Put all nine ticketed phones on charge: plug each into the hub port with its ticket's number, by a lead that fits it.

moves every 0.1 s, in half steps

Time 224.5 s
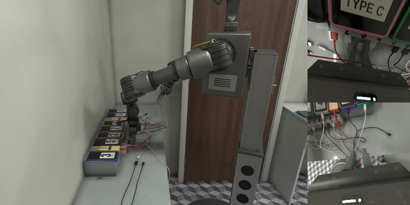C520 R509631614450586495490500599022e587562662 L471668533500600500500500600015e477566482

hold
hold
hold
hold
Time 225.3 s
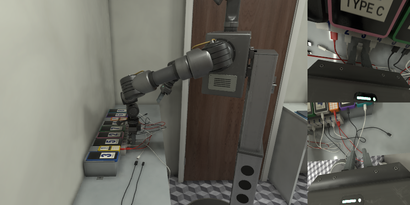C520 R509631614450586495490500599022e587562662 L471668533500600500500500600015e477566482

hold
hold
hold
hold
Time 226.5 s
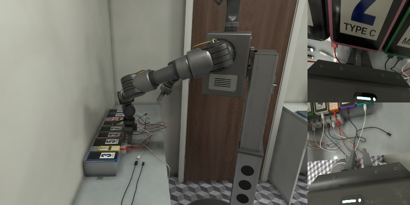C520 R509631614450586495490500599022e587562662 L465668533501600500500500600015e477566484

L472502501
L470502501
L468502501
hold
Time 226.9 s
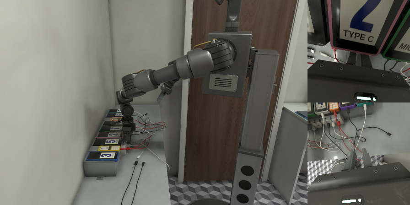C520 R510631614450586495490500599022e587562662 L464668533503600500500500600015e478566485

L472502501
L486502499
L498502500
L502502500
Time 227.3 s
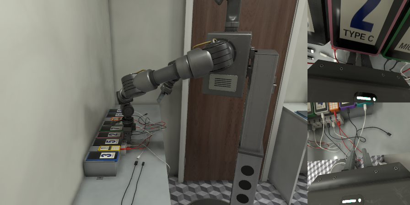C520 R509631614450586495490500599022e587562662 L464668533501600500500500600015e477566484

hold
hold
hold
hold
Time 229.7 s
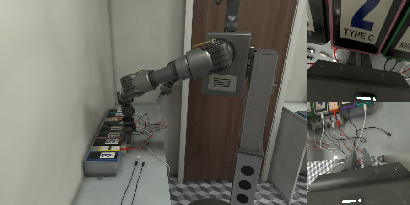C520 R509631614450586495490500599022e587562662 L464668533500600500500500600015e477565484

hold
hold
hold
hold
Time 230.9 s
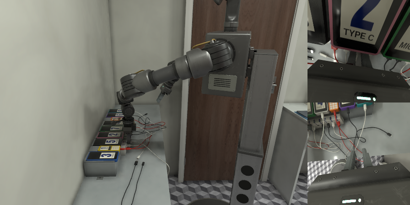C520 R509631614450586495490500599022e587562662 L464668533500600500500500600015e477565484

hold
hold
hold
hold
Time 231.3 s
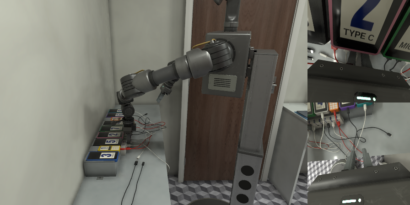C520 R509631614450586495490500599022e587562662 L464668533500600500500500600015e477565484

hold
hold
hold
hold
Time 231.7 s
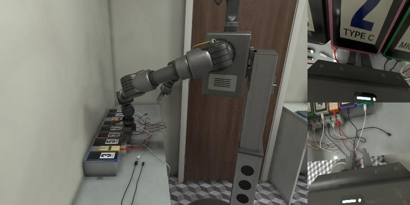C520 R509631614450586495490500599022e587562662 L464668533500600500500500600015e477565484

hold
hold
hold
hold
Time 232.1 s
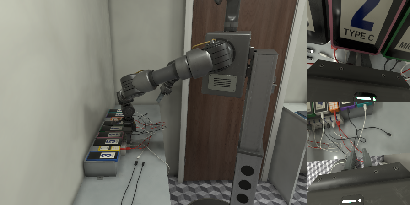C520 R509631614450586495490500599022e587562662 L464668533500600500500500600015e477565484

hold
hold
hold
hold
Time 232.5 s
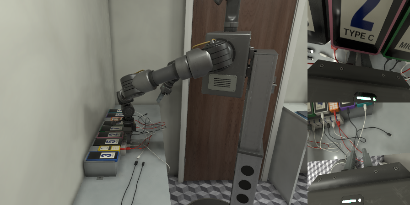C520 R509631614450586495490500599022e587562662 L464668533500600500500500600015e477565484

hold
hold
hold
hold
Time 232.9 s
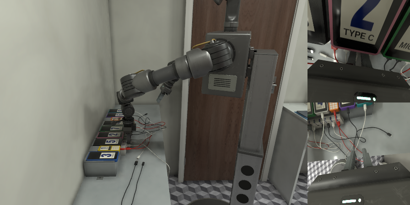C520 R509631614450586495490500599022e587562662 L464668533500600500500500600015e477565484

hold
hold
hold
hold
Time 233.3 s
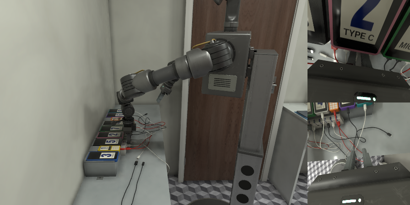C520 R509631614450586495490500599022e587562662 L464668533500600500500500600015e477565484

hold
hold
hold
hold
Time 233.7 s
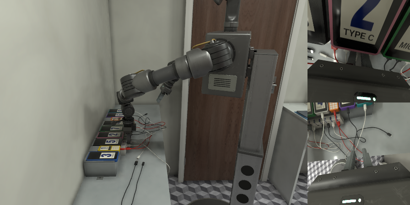C520 R509631614450586495490500599022e587562662 L464668533500600500500500600015e477565484

hold
hold
hold
hold
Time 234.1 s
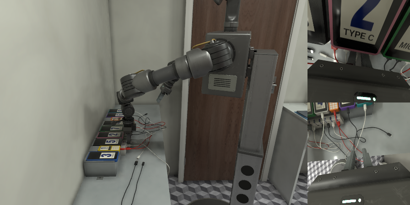C520 R509631614450586495490500599022e587562662 L464668533500600500500500600015e477565484

hold
hold
hold
hold
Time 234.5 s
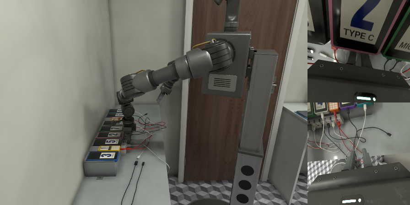C520 R509631614450586495490500599022e587562662 L464668533500600500500500600015e477565484

hold
hold
hold
hold
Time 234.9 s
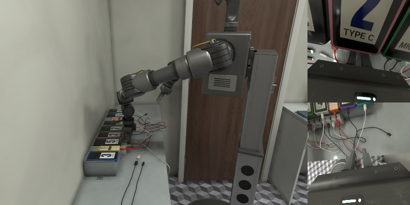C520 R509631614450586495490500599022e587562662 L464668533500600500500500600015e477565484

hold
hold
hold
hold
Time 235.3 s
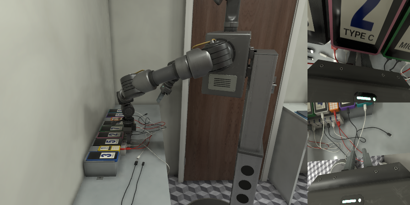C520 R509631614450586495490500599022e587562662 L464668533500600500500500600015e477565484

hold
hold
hold
hold
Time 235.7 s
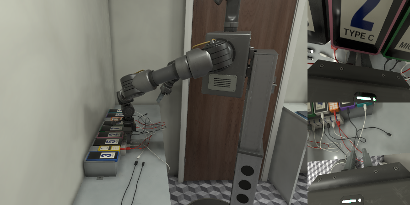C520 R509631614450586495490500599022e587562662 L464668533500600500500500600015e477565484

hold
hold
hold
hold
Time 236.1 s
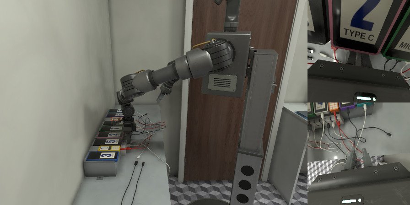C520 R509631614450586495490500599022e587562662 L464668533500600500500500600015e477565484

hold
hold
hold
hold
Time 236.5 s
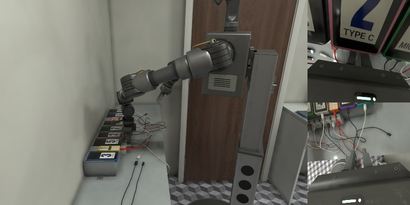C520 R509631614450586495490500599022e587562662 L464668533500600500500500600015e477565484

hold
hold
hold
hold
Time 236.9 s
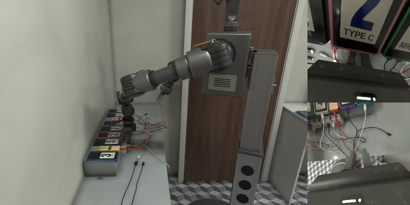C520 R509631614450586495490500599022e587562662 L464668533500600500500500600015e477565484

hold
hold
hold
hold
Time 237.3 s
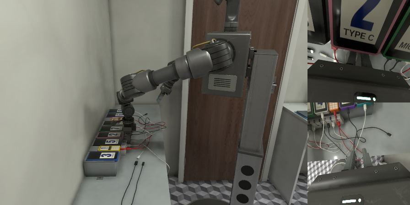C520 R509631614450586495490500599022e587562662 L464668533500600500500500600015e477565484

hold
hold
L502500500500500500510
L502500500500500500507
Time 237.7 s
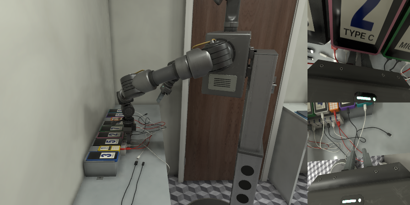C520 R509631614450586495490500599022e587562662 L464668533500600500500500600015e477565484

hold
hold
L504488500500498500500
L514466501500494502500
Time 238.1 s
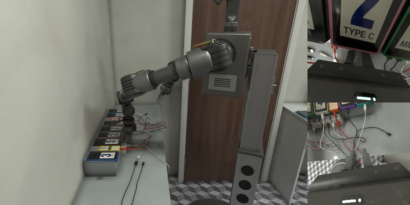C520 R509631614450586495490500599022e587562662 L464668533500600500500500600022e477565484

L528444499500484504500
L540430496498466510500
L547428488497452514500e483464485
L547438470495446516500e482450495
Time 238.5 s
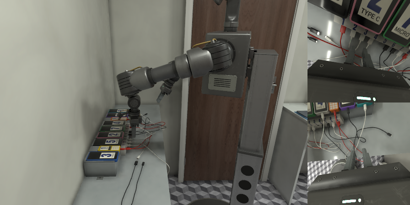C520 R509631614450586495490500599022e587563662 L472654532493600499478500598022e473559479

L546452448493444514500e482440499
L545466428493444514500e486438503
L542484420491442514500e491446514
L535502426489444512500e499460528
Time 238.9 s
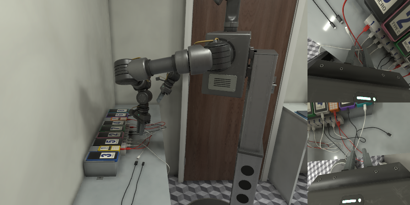C520 R509631614450586495490500599022e587562662 L481647519485598490441499581022e470547480

L527524439488444509500e507494532
L518546461486448507500
L511560478488454507500
L504560490490460506500
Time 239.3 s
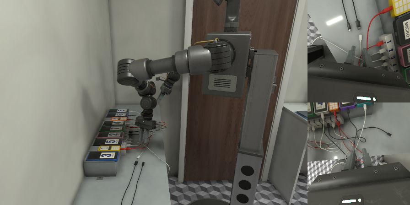C520 R509631614450586495490500599022e587563662 L486655510485596476415500553022e473551486

L502554494492466504500
L500542496494476504500
L502528498496484504500
L502512500
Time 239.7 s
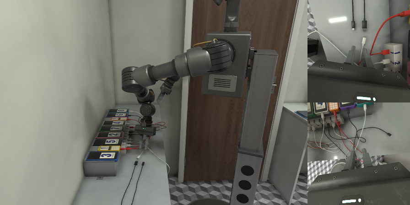C520 R509631614450586495490500599022e587563662 L486664509488594468407500536022e477560490

hold
L500500500
hold
L494504496500500500495
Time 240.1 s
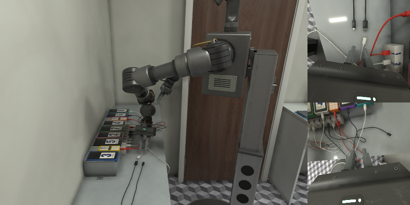C520 R509631614450586495490500599022e587563662 L486665509488594468406500535022e477560490

L485514487500502498500
L477524481
L475528479500502500500
L479526481
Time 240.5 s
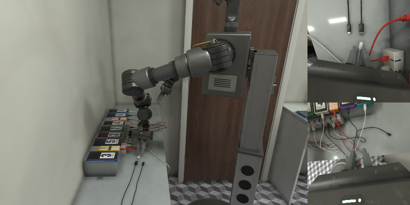C520 R509631614450586495490500599022e587563662 L481670505488594468407500536017e477562487

L485524485500502500500
L490520492
L494516498
L498512500
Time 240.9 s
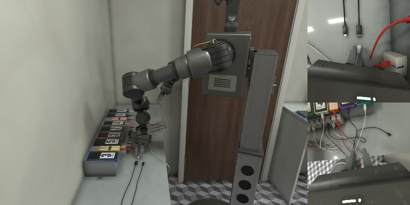C520 R509631614450586495490500599022e587563662 L479674504488594468407501537017e477565486

hold
hold
L502502500500500500483
hold
hold
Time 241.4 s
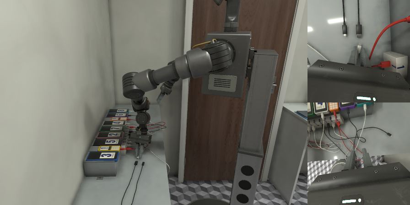C520 R509631614450586495490500599022e587563662 L479674504487594468407500537011e477565486

hold
L502502498
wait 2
L512476501500508500500
L522452503500520500500e488464505
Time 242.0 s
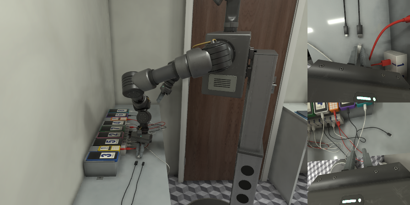C520 R509631614450586495490500599022e587563662 L481671504486594469409500541011e477564485

L530438511500536500500e487452515
L533442522498550500500
L526450537498558500500
L514460547500560500500
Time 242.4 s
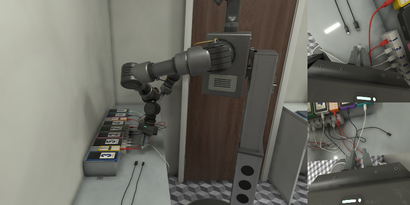C520 R509631614450586495490500599022e587563662 L487659510475594476430500571011e475555491

L502466552500560500500
L491470556500560500500
L473476561500560500500e501460524
L453482564500560500500e496468506
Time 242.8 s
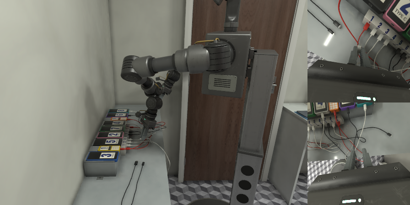C520 R509631614450586495490500599022e587563662 L483654522467594488467500595011e476548497

L437490559500554500500e487490475
L428498545502548500500e482508451
L427504523502534500500e482512447
L434506505502520500500e486506457
